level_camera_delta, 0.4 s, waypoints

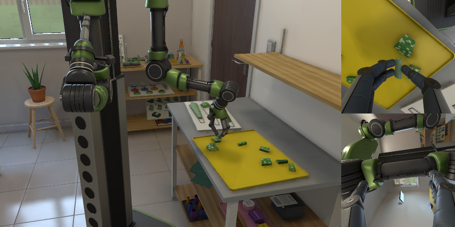R -249 157 916, -10 -14 98, -6 99 14, 126, tips 0 -75 146, 12 74 147, -12 74 147. L 239 655 1286, 12 99 -6, -71 13 69, 11, tips 0 14 145, 12 -13 147, -12 -13 147. Base. Camera 1530, 0 39 92, 100 0 0

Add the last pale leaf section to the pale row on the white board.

R500500500 L475503654503454506489t500495498i500503499m500504499 B500500500
